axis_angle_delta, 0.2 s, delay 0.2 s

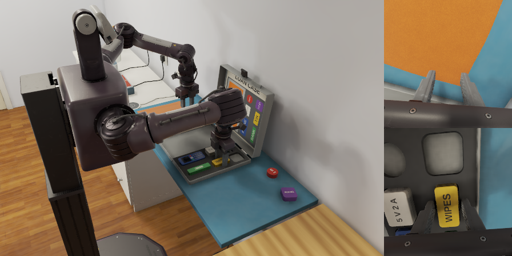R 490 -69 847, 0 0 -100, 4 -100 0, 43. L 506 304 894, 0 0 -100, 96 27 0, 40. Base. Camera -62 -966 1700, 35 75 -55, 91 -42 0

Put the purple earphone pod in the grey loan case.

right position: 1.0 -2.0 3.4; rotation: -0.01 -0.01 -1.00 10.5; gripper: 7.4
left position: 0.0 0.0 0.0; rotation: 0.96 -0.23 0.14 0.1
